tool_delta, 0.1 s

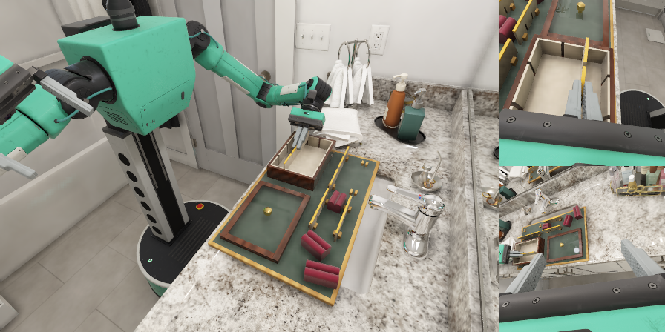R -294 195 328, 75 65 -12, -40 31 -86, 110. L 121 516 726, -41 58 -70, -87 0 50, 4. Base. Camera 599, -4 63 77, 100 7 0

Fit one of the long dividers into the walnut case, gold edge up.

R500500500500500500500 L487501509500500500496 B500500500
